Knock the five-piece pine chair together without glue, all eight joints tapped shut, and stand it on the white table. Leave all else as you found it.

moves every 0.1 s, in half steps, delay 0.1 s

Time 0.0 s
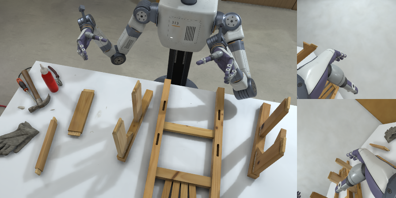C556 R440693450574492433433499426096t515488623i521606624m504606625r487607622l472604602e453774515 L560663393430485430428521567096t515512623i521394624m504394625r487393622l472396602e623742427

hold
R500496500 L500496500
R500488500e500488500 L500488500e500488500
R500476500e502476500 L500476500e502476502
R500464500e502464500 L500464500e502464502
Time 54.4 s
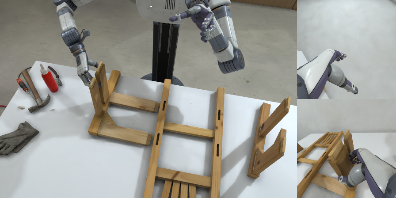C556 R446717424570570485480499402061t519515624i522591627m506591625r487587621l473588609e390695533 L532619399431485430428521566096t515512623i521394624m504394625r487393622l472396602e594698433

R500528502
R500518502
R500510502
R500502500
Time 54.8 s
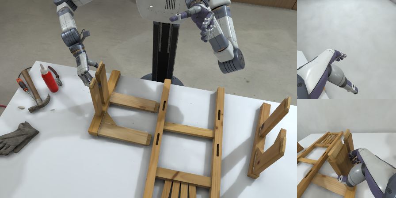C556 R446717425570570485480499402061t519515624i522592627m506591625r487587621l473588609e390695534 L532619399431485430428521566096t515512623i521394624m504394625r487393622l472396602e594698433

R500498500
hold
hold
Rt503538489i500482501m500482498 L506498498502500488500
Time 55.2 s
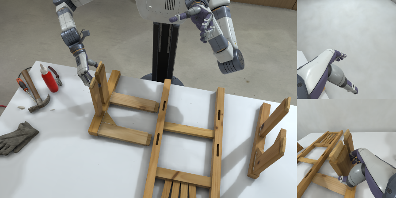C556 R446717424570570486480500402062t517515624i521592627m505591626r487587621l473588609e390694533 L531619399431485430428521566096t515512623i521394624m504394625r487393622l472396602e594698433

R500500500500500500500t501514498i500494501m500494500 L510498494507500476500
Rt500499500i500501500m500501500r500501500l500501500 L518498493507502466500
Rt500497499i500503500m500503500r500504500l500503499 L524500491507504464500e558460500
R498500500t500496499i500504500m500505500r500506500l500505498 L534504487509504462500
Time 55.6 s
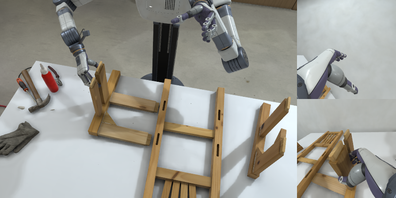C556 R446717425570570486480500402064t517513625i521593627m505592626r487587621l473589609e390694533 L533620398429498430432529568096t515512623i521394624m504394625r487393622l472396602e599694432

R496496500t499483499i500509498m500509500r500506500l500505498 L543506484509506462500
R482482503t499483499i500510497m499505500r500503500l500503499 L549508480507508464500
R466466507t499490500m499499500 L555512476507510464500
R452456508t499500501i500502500m499493500 L561518476507512464500
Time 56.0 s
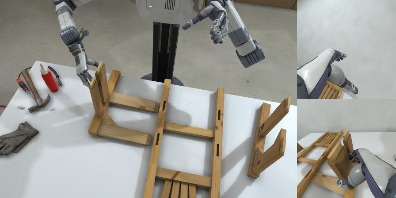C556 R444715425570570486480500402087t516499624i521602625m505600626r487593622l473594607e389693534 L542622394429522433445542573096t515512623i521394624m504394625r487393622l472396602e614687435

R446456510t499504501i500496502 L565522476505512464500e596480562
R450474510i500492502 L571526477503514464500e593480572
R460496511t500502500i500492501 L573532477503514464500e583482575
R476506505i500492500 L575540477501514464500e579482583
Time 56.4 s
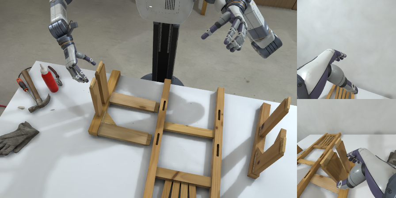C556 R434707427570570486480500402082t515500624i521601626m504593626r487593622l473594607e386684538 L555627390432543441464551578096t515512623i521394624m504394625r487393622l472396602e633683448

L575544479499512464500e573478587
L575550479499512464500e563476584
R502500500e498492500 L575556481499510464500e551476580
L573562483497508462500e537486569
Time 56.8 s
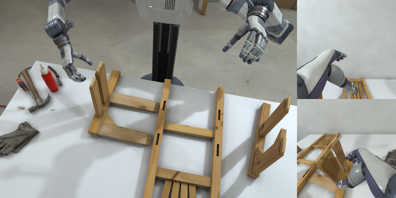C556 R431708427570570486480500402077t515500624i521592626m504593626r487593622l473594607e386683539 L571637385440560448486557581096t515512623i521394624m504394625r487393622l472396602e648678465

L569566487497506462500e524502557
L562572488497504462500e510524542
L560576488497502460500e501538530
L556580490497500460500e497542528
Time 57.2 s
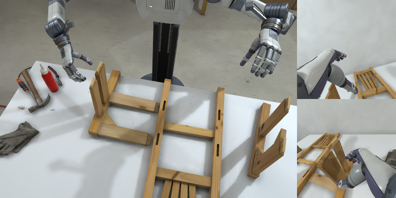C556 R431708427570570486480500402077t515500624i521593626m504593626r487593622l473594607e386682539 L587651382456574449506560580096t515512623i521394624m504394625r487393622l472396602e654679477

L552580494497498462500
L548578498497496462500
L544580498497496462500
L540580497497494460500
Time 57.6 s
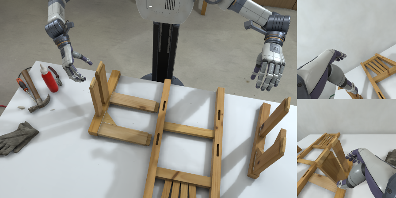C556 R431708427570570486480500402077t515500624i521593626m504593626r487593622l473594607e386682539 L599668381478582447522557579096t515512623i521394624m504394625r487393622l472396602e653688483

L538582497499492460500
L536582499499492462500
L532582501499492462500
L528582503499490462500
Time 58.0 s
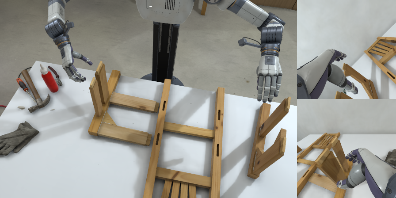C556 R431708427570570486480500402077t515500624i521593626m504593626r487593622l473594607e386682539 L608685380504584445534550580096t515512623i521394624m504394625r487393622l472396602e652693490

L526582503499488462500
L524582501501488464500
L522580501501490464500
L522580501501490462500
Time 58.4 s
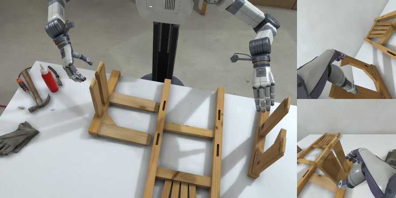C556 R431708427570570486480500402077t515500624i521593626m504593626r487593622l473594607e386682539 L615702381531579447540540583096t515512623i521394624m504394625r487393622l472396602e650699494

L522580503501488462500
L520580501503488464500
L516578501503488464500
L514576501503488462500e474534497
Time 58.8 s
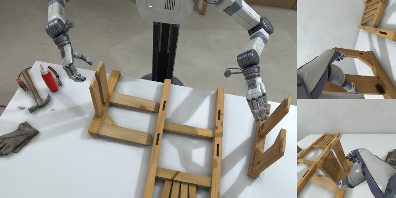C556 R431708427570570486480500402077t515500624i521593626m504593626r487593622l473594607e386682539 L620718381555568451542528586096t515512623i521394624m504394625r487393622l472396602e645706496

L514572503505490462500e472534497
L514568501505490462500e470534495
L512562500505492464500
L508550500505492466500
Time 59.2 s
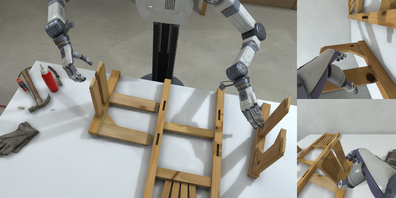C556 R431708427570570486480500402077t515500624i521593626m504593626r487593622l473594607e386682539 L624733382575552458541514590096t515512623i521394624m504394625r487393622l472396602e639714495

L508536498505494470500
L512526494505498478500
L520518493503500486500
L516510495
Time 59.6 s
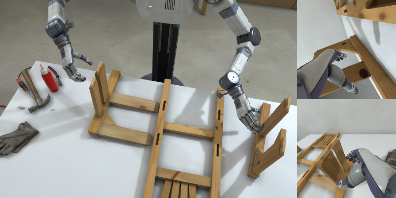C556 R431708427570570486480500402077t515500624i521593626m504593626r487593622l473594607e386682539 L627741381586536463539502592096t515512623i521394624m504394625r487393622l472396602e634718493

hold
hold
hold
L510504496t500496501i500505501m500505500r500505500l500503502
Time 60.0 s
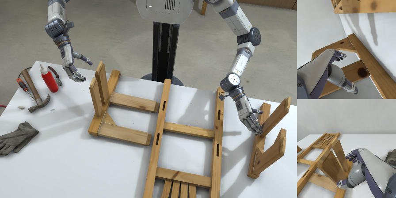C556 R431708427570570486480500402077t515500624i521593626m504593626r487593622l473594607e386682539 L629742381587534463539500592096t515512623i521394624m504394625r487393622l472396602e635718493

L520508493502498500500
L526510491i500507501m500505500r500505500l500503502
L526510489t500493500i500506500m500505500r500505500l500504502
L524510489500500502500t500494500i500505500m500505500r500505500
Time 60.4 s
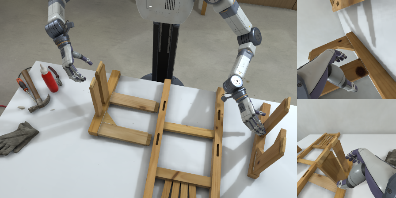C556 R431708427570570486480500402077t515500624i521593626m504593626r487593622l473594607e386682539 L633744379587534464538499592093t515508624i521401626m504399625r488399622l472399604e635717493

L522508491t500494500i500504500m500505500r500505500l500503502
L520506491t500495500i500505500m500505500r500505500
L516506493t500494500i500505500m500505500r500505500l500502501
L508504496t500494500i500504500m500505500r500505500l501505502
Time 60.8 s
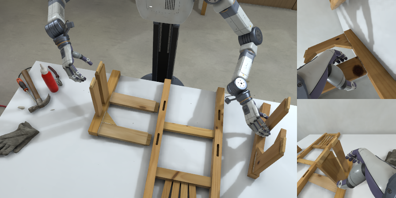C556 R431708427570570486480500402077t515500624i521593626m504593626r487593622l473594607e386682539 L638746377587535465538500593078t515500624i521408625m504405625r488405622l472403606e636716492

Lt500494500i500505500m500505500r500505500l500505502
Lt500494500i500505500m500505500r500505500
Lt500495500i500505500m500505500r500505500l500505501
Lt500495500i500505500m500505500r500505500l500507501
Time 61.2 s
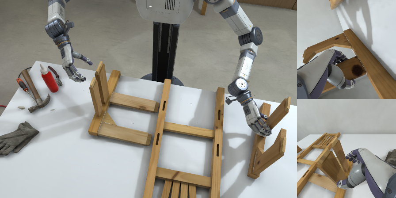C556 R431708427570570486480500402077t515500624i521593626m504593626r487593622l473594607e386682539 L638746377587535464538500592066t515493624i521414625m504412625r488411622l472409608e636716492

Lt499500500i501500500m500505500r500505500l500506501
Lt500501500m500501500r500505500l500506500
Lt501479498i500510499m500504499r500502500l500501500
Lt503458491i499521497m500509498r500504500
Lt505444482i499528495m500514497r500507499l500502500
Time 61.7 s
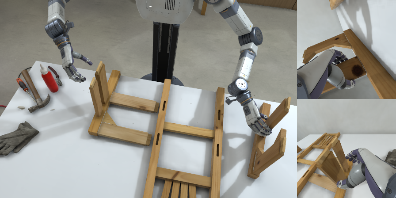C556 R431708427570570486480500402077t515500624i521593626m504593626r487593622l473594607e386682539 L638746377587535464538500592063t515493624i522415625m504415625r488415622l472416609e636716492

Lt505447482i499528495m500514497
Lt505446481i499531494m500517497l500504501
Ll500505501
hold
Lt505446480r501508500l501503500
hold
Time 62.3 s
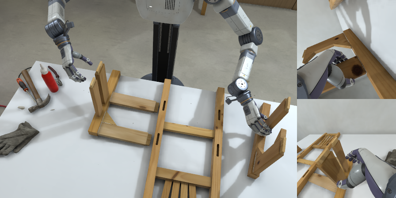C556 R431708427570570486480500402077t515500624i521593626m504593626r487593622l473594607e386682539 L638746377587535465538499593059t515490624i521416625m504416625r487415621l472416609e636716492

hold
L498474500500500502500
L492446502504500506500l500504501
L474418505505504514500
L449410514507510522500e538450489
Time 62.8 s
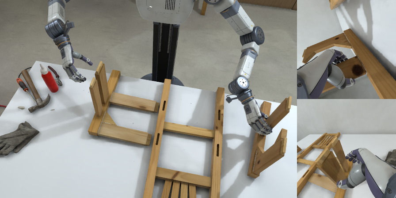C556 R431708427570570486480500402077t515500624i521593626m504593626r487593622l473594607e386682539 L638742377586537466538497593059t516490624i522416625m504415625r488415622l473415609e638714491

L431410521509516524500
L423414523509520524500
L419420523509522522500
L419424521509522520500
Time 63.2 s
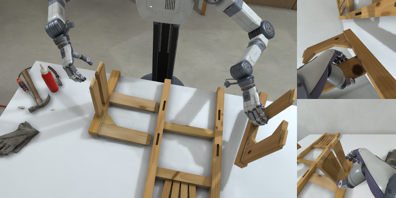C556 R431708427570570486480500402077t515500624i521593626m504593626r487593622l473594607e386682539 L625725381575553462548496588059t516490624i522416625m504415625r488415622l473416609e645704488

L415428523509520518500
L413430523509520518500
L411432523511520516500
L411434523511520516500
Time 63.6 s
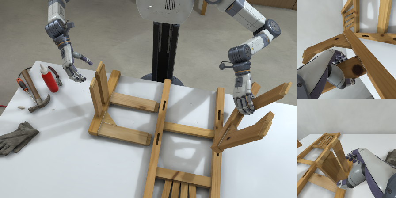C556 R431708427570570486480500402077t515500624i521593626m504593626r487593622l473594607e386682539 L607712385561566457561495579059t517490624i522416625m504415625r488416622l473416609e647698482

L409436523511520516500
L409440523511518516500t502446480l500503500
L407440523511516516500
L405442524511514514500
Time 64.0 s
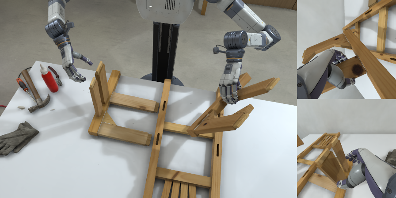C556 R431708427570570486480500402077t515500624i521593626m504593626r487593622l473594607e386682539 L588700390548576456572494569059t517490624i522416625m504415625r488416622l473416609e642697469

L403446524511512514500
L403450524512510512500
L401450524512508512500e437474420
L401452524512506512500e453448426
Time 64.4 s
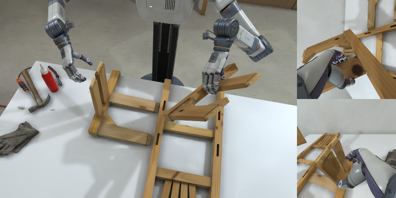C556 R431708427570570486480500402077t515500624i521593626m504593626r487593622l473594607e386682539 L567690395538584461578494562059t516490624i522416625m504415625r488415622l473416609e628697451

L403454526512502512500r500508499l500505501e453432430
L401456526512498512500e448428434
L401458526512496512500e446426442
L399462526512494510500e444422448
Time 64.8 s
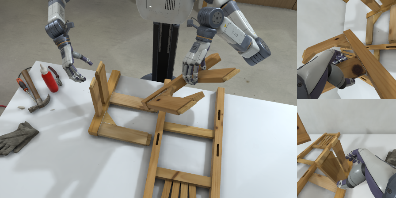C556 R431708427570570486480500402077t515500624i521593626m504593626r487593622l473594607e386682539 L546681401531590469580493560059t516490624i521416625m504415625r488416622l472416609e616684435

L399464526512490510500e440418454
L399466526510488510500e435414462
Re498496500 L397468526510484512500e431416469
Re498498498 L397470528510480512500e427414475
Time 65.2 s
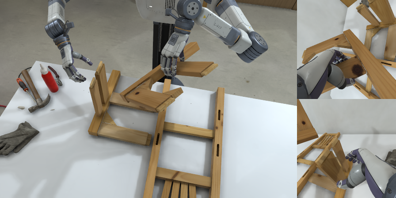C556 R431708427570570486480500402077t515500624i521593626m504593626r487593622l473594607e386682539 L525675406528594480576491564059t516490624i521416625m504415625r487416622l472416609e602667425

L397474530508476512500e420408485
L397474528508472512500e420412493
L397480530508470512500e412420501
L399482530506468512500t501446480m501517497l500503500e412434507
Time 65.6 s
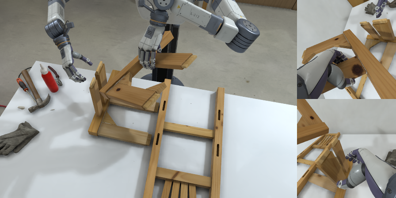C556 R431708427570570486480500402077t515500624i521593626m504593626r487593622l473594607e385682539 L503671412524597493565490575059t516490624i521416625m504415625r487416622l472416609e585648422

L403486530504466512500e411430517
L405488529504464512500e415430525
L411492529503464514500l501505501e417452525
L419498527503466516500e421480521
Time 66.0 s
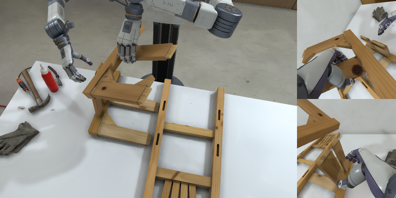C556 R431708427570570486480500402077t515500624i521593626m504593626r487593622l473594607e386682539 L482669419518598504545489589059t515490624i521416625m504415626r487415622l472416609e565633425

L431504523503468516500e437488520
L445510518503474516500m501517496l500504501e455484518
L468522513500484512500e481480513
L488528508498492508500e498480508
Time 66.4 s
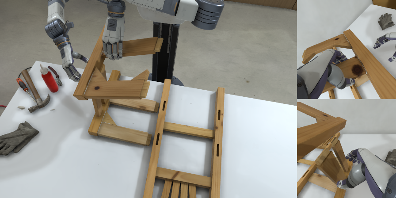C556 R431708427570570486480500402077t515500624i521593626m504593626r487593622l473594607e386682539 L466671424506599511525488596059t515490624i521416625m504415626r487415622l472416609e552630429

L500520502498498504500e506490502
Ll501503500e504492502
hold
hold
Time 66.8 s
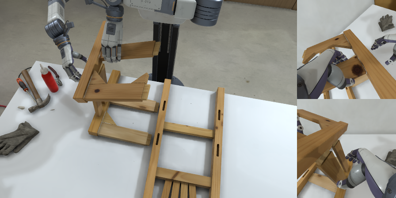C556 R431708427570570486480500402077t515500624i521593626m504593626r487593622l473594607e386682539 L464676425503599512522487597059t515490624i521416625m504415626r487415622l472416609e551628430

hold
L500494502496500502500l500504501
L500496500494500502500
L500506500494500504500
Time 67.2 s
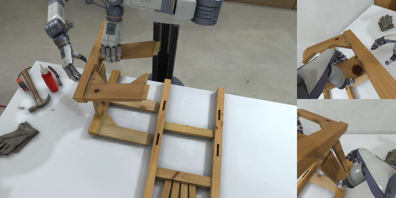C556 R431708427570570486480500402077t515500624i521593626m504593626r487593622l473594607e385682539 L464675425503599512522488597059t515490624i521416625m504415626r487415622l472415609e551628430

L500514502494502504500
L502516502
L500510500
L502502506
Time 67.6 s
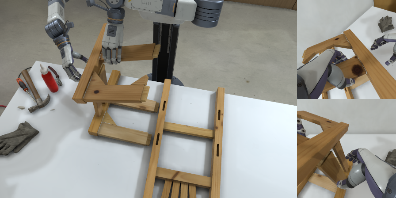C556 R431708427570570486480500402077t515500624i521593626m504593626r487593622l473594607e385682539 L464678425501600510523490597059t515490624i521416625m504415626r487415622l472416609e552629429

L503498514
L505494516
L505494514
L508498510496500502500
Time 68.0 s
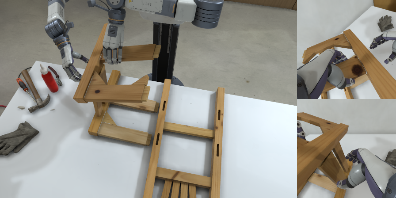C556 R431708427570570486480500402077t515500624i521593626m504593626r487593622l473594607e385682539 L465680426501600510523490597059t515490624i521416625m504415626r487415622l472416609e552630429

L506500504
L502500494
L497498486
L491496484
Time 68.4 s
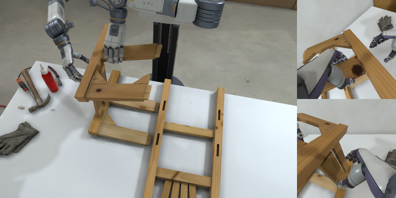C556 R431708427570570486480500402077t515500624i521593626m504593626r487593622l473594607e386682539 L466680427500600509523491597059t515490624i521416625m504415626r487415622l472416609e553630429

L491498486496500500500
L496504496490500502500
L500510506484500503500
L504506512
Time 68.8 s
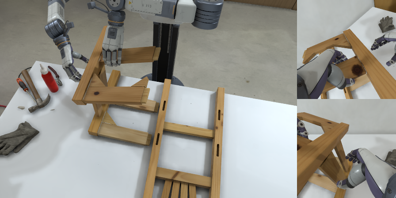C556 R431708427570570486480500402077t515500624i521593626m504593626r487593622l473594607e386682539 L464681424500600507523493597059t515490624i521416625m504415626r487415622l472416609e552630429

L504500512
L504496510e500492502
L504496510496500500500e500490504
L504496510e500494502
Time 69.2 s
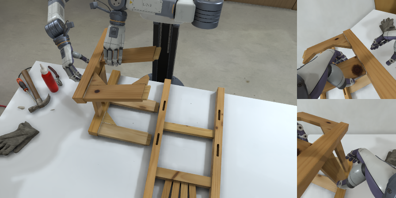C556 R431708427570570486480500402077t515500624i521593626m504593626r487593622l473594607e386682539 L464682426499600503523498597059t515490624i521416625m504415625r487415622l472416609e552630429

L504496510t500446480l501503500e500496502
L508498504e506494500
L512500500496500500500e510496498
L514498497e512498496
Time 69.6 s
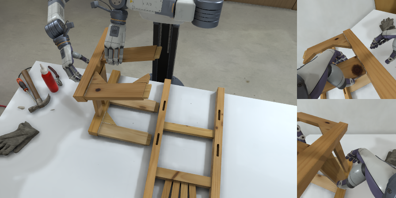C556 R431708427570570486480500402077t515500624i521593626m504593626r487593622l473594607e386682539 L465683427499600502523498597059t515490624i521416625m504415626r487415622l472415609e552629429

L514500495496500502500l501505501e516500495
L516506495500500512500e530508489
L516512495503500520500e545518484
L516516495503500524500e551526482
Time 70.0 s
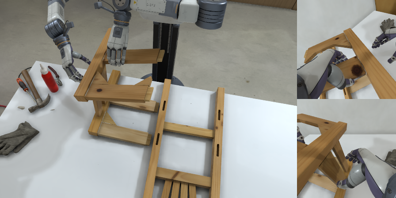C556 R431708427570570486480500402077t515500624i521593626m504593626r487593622l473594607e386682539 L468684426495600501523500597059t514490624i521416625m504415626r487415622l472415609e557630427

L516514497503500526500e553530482
L512516498505500526500t503446480r501508499l501504501e549532484
L510516498505500526500e549534486
L508518498503500526500e542534490
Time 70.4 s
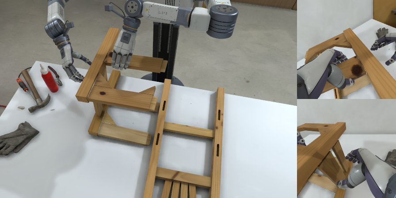C556 R431708427570570486480500402077t515500624i521593626m504593626r487593622l473594607e385681539 L469688426476597506524500597059t514490624i521416625m504415626r487415622l472415609e567637424

L506518498503500524500e538536491
L498514500501500516500l501502500e518526495
L492508500e500512498
L490502502e492502500
